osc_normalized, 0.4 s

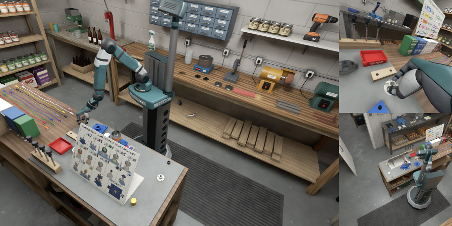R 544 -72 87, 23 28 -93, 79 -61 1, 7, tips 15 32 124, 15 63 126, 6 44 65. Base. Camera 857 1003 1008, -60 -52 -61, -70 70 9

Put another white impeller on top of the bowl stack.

[-0.138, 0.461, 0.322, 0.034, -0.024, 0.192, 1.00, 0.000, 0.000, 0.000, 0.002, -0.002, -0.006, 0.000, 0.005, -0.010, 0.000, 0.000, 0.000]
